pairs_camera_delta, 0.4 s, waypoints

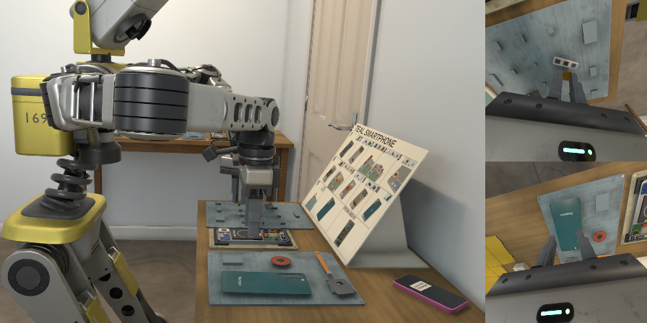R 18 119 822, -5 97 22, -10 -22 97, 40. L -9 108 1247, -5 97 22, -93 -13 35, 15. Base. Camera 423, 5 -97 -22

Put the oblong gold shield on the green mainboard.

R: position x=+0 y=+0 z=+0 | L: position x=+65 y=+28 z=-130 rotation rx=+1.1 ry=-16.1 rz=-3.7 grip=-2 | base forward=+0 left=+0 turn_left=+0.0
